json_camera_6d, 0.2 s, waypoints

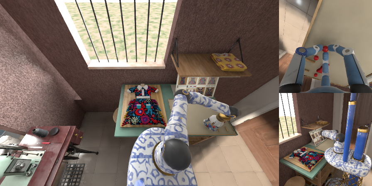R 584 276 789, 0 62 78, 0 -78 62, 15, tips 0 -17 146, 13 8 146, -12 7 146. Base. Head 0 52. Camera 829, 0 -62 -78
{"arm": {"position": [0.584, 0.276, 0.789], "rotation": [-1.000, 0.001, -0.002, -0.002, -0.783, 0.622], "gripper": 0.015, "thumb": [0.000, -0.017, 0.146], "index": [0.013, 0.008, 0.146], "middle": [-0.012, 0.007, 0.146]}, "base": [0.000, 0.000, 0.000], "head": [0.002, 0.900]}

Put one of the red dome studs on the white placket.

{"arm": {"position": [0.551, 0.258, 0.797], "rotation": [-1.000, 0.000, -0.002, -0.001, -0.782, 0.623], "gripper": 0.012, "thumb": [0.000, -0.015, 0.146], "index": [0.011, 0.006, 0.145], "middle": [-0.012, 0.007, 0.145]}, "base": [0.000, 0.000, 0.000], "head": [0.003, 0.900]}
